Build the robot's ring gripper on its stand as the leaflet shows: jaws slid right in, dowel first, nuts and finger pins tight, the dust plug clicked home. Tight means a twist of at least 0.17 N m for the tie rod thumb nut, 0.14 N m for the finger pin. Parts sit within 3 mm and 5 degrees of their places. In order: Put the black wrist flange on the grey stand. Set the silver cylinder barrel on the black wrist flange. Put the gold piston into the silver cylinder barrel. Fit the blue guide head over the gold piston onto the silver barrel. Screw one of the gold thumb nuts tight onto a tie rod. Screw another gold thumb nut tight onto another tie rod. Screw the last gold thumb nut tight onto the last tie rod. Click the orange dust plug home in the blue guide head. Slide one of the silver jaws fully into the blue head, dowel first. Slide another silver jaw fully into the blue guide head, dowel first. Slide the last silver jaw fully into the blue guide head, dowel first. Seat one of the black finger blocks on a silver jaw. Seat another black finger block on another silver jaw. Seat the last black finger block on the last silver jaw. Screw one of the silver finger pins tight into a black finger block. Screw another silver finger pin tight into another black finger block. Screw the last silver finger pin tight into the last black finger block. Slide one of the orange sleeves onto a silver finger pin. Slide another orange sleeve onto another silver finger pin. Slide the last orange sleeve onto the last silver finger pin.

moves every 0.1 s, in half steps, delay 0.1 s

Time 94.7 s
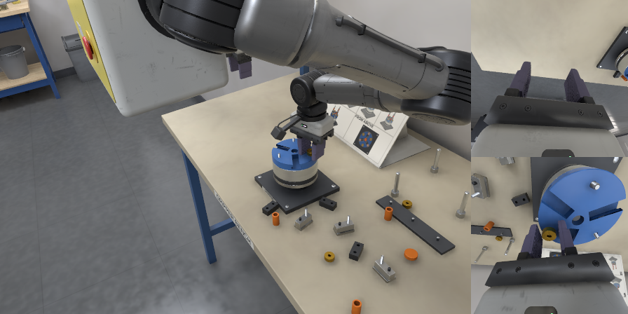C535 R536646448500600500425500566031e575571382 L494622531500600500541500409060e422548557

R500498500500390500500
R500498500500390500500
R500500500500390500500
R500500500499398502469
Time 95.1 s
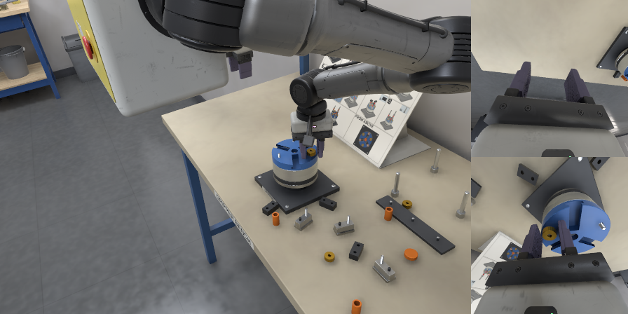C535 R536646448500600500400500493031e578562389 L494622531500600500541500409060e422548557

R502500501499436502500
R502500501500476500500
hold
R502500501
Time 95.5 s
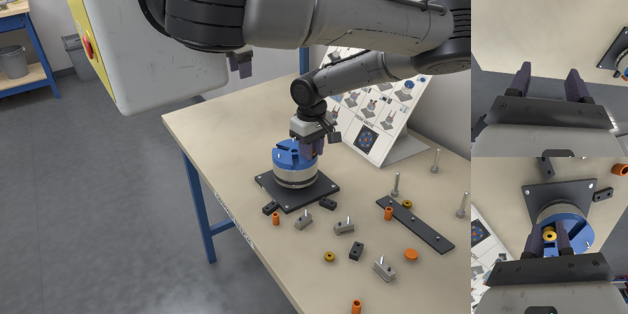C535 R536646448500600500415500447022e579557393 L494622531500600500541500409060e422548557

hold
hold
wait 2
R502500501500544500500
R502500501500588500500
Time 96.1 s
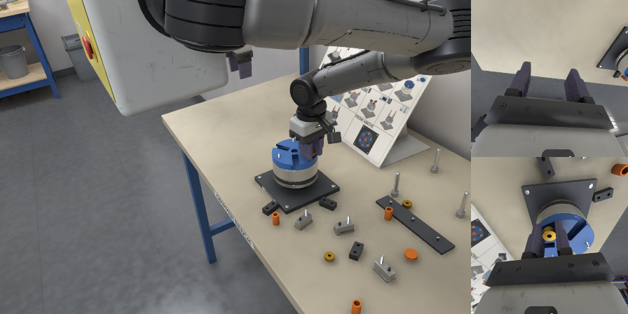C535 R536646448500600500414500449022e579557393 L494622531500600500541500409060e422548557

R502500501500608500500
R502500501500610500500
R502500501500610500500
R500500500500612500500
